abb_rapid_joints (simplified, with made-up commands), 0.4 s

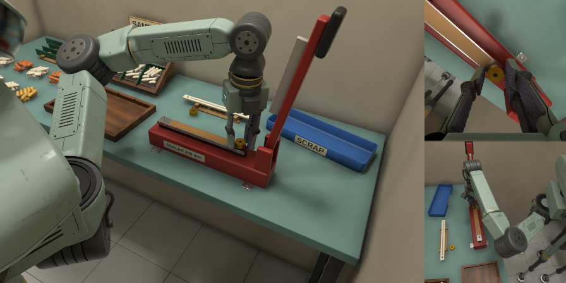R joints -60 110 66 112 62 103 -121, 621 -15 93, 0 0 -100, 88 -48 0, 32. Torso joints 486. Base. Camera 157 -396 577, 54 55 -64, 73 -68 3
MoveAbsJ [-59.6,109.8,65.7,112.3,61.7,103.2,-121.5], v10, fine, tool0;
g_MoveTo 31.8;
Set_torso [486.3];
Set_base [0.0,0.0,0.0];

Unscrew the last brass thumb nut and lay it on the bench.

MoveAbsJ [-58.4,108.0,64.8,112.3,63.0,105.2,-75.5], v20, fine, tool0;
Set_base [0.1,0.0,0.0];
